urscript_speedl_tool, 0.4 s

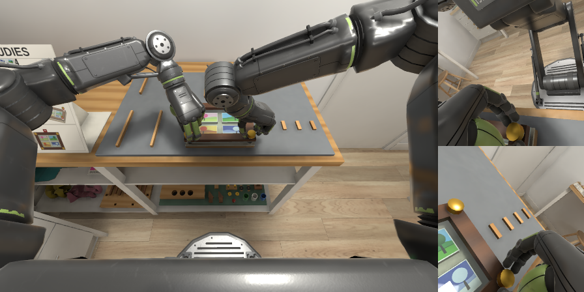R 98 382 328, 1 100 -1, 92 -1 39, 26, tips 14 26 124, 23 67 125, 6 67 125, -10 43 56, -22 42 51. L -94 385 327, -1 100 -1, -60 0 80, 26, tips 15 -27 124, 24 -68 125, 7 -69 125, -10 -43 56, -22 -42 51. Base. Head 0 54. Camera 456, 0 81 59, 100 0 0

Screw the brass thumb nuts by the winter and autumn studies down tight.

speedl(in_tool([-0.003, -0.002, 0.002, 0.00, 0.00, -1.88]), a=5) # right
rq_move(179) # right
set_thumb([0.000, 0.000, 0.000]) # right
set_index([0.000, 0.006, 0.002]) # right
set_middle([0.000, 0.005, 0.000]) # right
set_ring([0.001, -0.005, 0.012]) # right
set_little([0.001, -0.007, 0.015]) # right
speedl(in_tool([0.003, 0.000, 0.002, 0.00, 0.00, -1.89]), a=5) # left
rq_move(177) # left
set_thumb([0.000, 0.005, 0.003]) # left
set_index([0.000, -0.003, 0.000]) # left
set_middle([0.000, 0.000, 0.000]) # left
set_ring([0.000, 0.006, 0.015]) # left
set_little([0.001, 0.006, 0.017]) # left
set_base([0.000, 0.000, 0.000])
set_head([0.00, 0.00])
